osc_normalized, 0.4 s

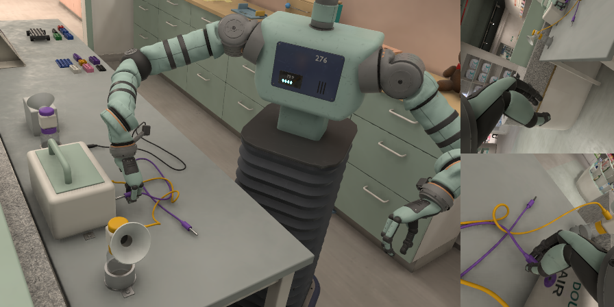R 470 -294 49, -15 -27 -95, 49 81 -31, 11, tips 12 26 105, 18 49 106, 3 50 106. L 431 339 151, 33 8 -94, -67 72 -17, 26, tips 13 -20 104, 18 -58 105, 3 -59 105. Base. Camera 1175 250 708, -80 -32 -51, -43 90 11

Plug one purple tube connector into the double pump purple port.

[0.054, -0.031, -0.002, 0.003, -0.008, 0.011, 1.00, 0.000, 0.000, 0.000, 0.000, 0.000, 0.000, 0.000, 0.000, 0.000, 0.000, 0.000, 0.000, 0.000, 0.000, 0.000, 0.35, 0.000, 0.000, 0.000, 0.000, 0.000, 0.000, 0.000, 0.000, 0.000, 0.000, 0.000, 0.000]
